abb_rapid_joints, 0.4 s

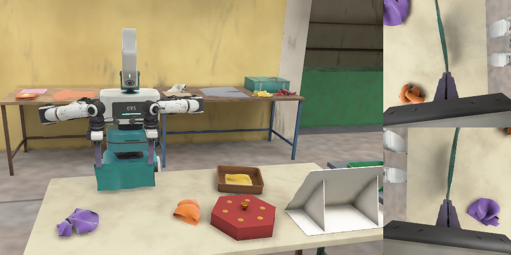R joints 97 33 -81 86 -85 104 -35, 505 -173 960, 0 0 -100, 100 -2 0, 2. L joints 104 17 -92 76 104 -96 -31, 508 62 961, -1 -1 -100, -100 1 1, 2. Torso joints 287. Base. Camera 2008 -117 1606, -93 23 -30, 23 97 4
T_ROB_R: MoveAbsJ [97.1,33.4,-80.8,86.1,-84.8,103.7,-35.3], vmax, fine, tool0;
T_ROB_R: g_MoveTo 2.0;
T_ROB_L: MoveAbsJ [104.4,16.7,-91.8,76.1,103.5,-95.5,-30.6], vmax, fine, tool0;
T_ROB_L: g_MoveTo 2.0;
Set_torso [286.6];
Set_base [0.0,0.0,0.0];

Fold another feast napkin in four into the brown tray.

T_ROB_R: MoveAbsJ [97.9,24.6,-81.2,76.5,-85.8,103.4,-36.1], vmax, fine, tool0;
T_ROB_R: g_MoveTo 0.0;
T_ROB_L: MoveAbsJ [104.1,20.3,-91.5,72.7,102.0,-97.3,-37.4], vmax, fine, tool0;
T_ROB_L: g_MoveTo 0.0;
